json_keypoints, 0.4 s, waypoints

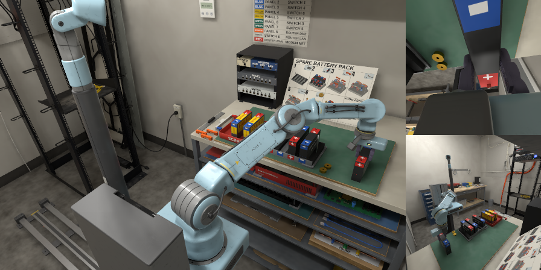R 690 -311 99, -1 0 -100, 0 -100 0, 34. Base. Camera -372 -425 836, 64 55 -54, 60 -79 -9
{"arm": {"points": [690.7, -310.8, 219.1, 689.8, -283.8, 99.1, 689.6, -337.5, 99.0]}, "base": [0.0, 0.0, 0.000]}

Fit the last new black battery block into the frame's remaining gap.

{"arm": {"points": [691.2, -310.5, 247.7, 690.5, -288.1, 127.6, 690.5, -333.3, 127.7]}}
